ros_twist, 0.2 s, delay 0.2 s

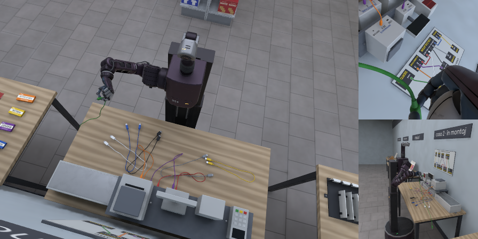R 207 -411 1240, 91 -40 -14, 40 92 0, 2, tips 15 28 91, 16 47 92, 6 38 53, -8 36 47, -18 35 42. Base. Camera 682 57 2210, -43 -4 -90, -22 97 6

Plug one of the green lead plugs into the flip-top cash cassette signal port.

twist: {linear: {x: 0.039, y: 0.092, z: -0.104}, angular: {x: 0.01, y: 0.03, z: 0.32}}
gripper: {position: 0.000}
thumb: {thumb_x: 0.000, thumb_y: 0.000, thumb_z: 0.000}
index: {index_x: 0.000, index_y: 0.000, index_z: 0.000}
middle: {middle_x: 0.000, middle_y: 0.000, middle_z: 0.000}
ring: {ring_x: 0.000, ring_y: 0.000, ring_z: 0.000}
little: {little_x: 0.000, little_y: 0.000, little_z: 0.000}
cmd_vel: {linear: {x: 0.000, y: 0.000}, angular: {z: 0.00}}
